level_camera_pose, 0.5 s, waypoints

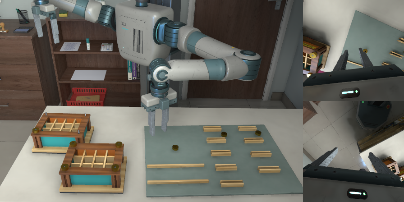R -509 490 1390, 0 100 0, 77 0 -63, 128. L 35 693 907, 0 100 -1, 85 1 52, 44. Base. Camera 801, 1 52 85, 100 -1 0
R373623597500600500577500437128 L509673477500600499585501552044 B500500500

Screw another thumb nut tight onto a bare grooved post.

L527682477500600499573501568044
